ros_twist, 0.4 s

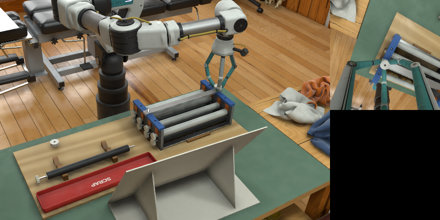R 501 206 127, 0 -1 -100, -7 -100 1, 22, tips 0 -18 198, 14 10 199, -16 6 199. Base. Camera 1524 -677 958, -69 44 -58, 51 86 4

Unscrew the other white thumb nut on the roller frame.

twist: {linear: {x: 0.000, y: 0.001, z: 0.001}, angular: {x: 0.00, y: 0.00, z: 1.96}}
gripper: {position: 0.008}
thumb: {thumb_x: 0.000, thumb_y: -0.017, thumb_z: 0.009}
index: {index_x: 0.018, index_y: 0.012, index_z: 0.010}
middle: {middle_x: -0.017, middle_y: 0.011, middle_z: 0.010}
cmd_vel: {linear: {x: 0.000, y: 0.000}, angular: {z: 0.000}}
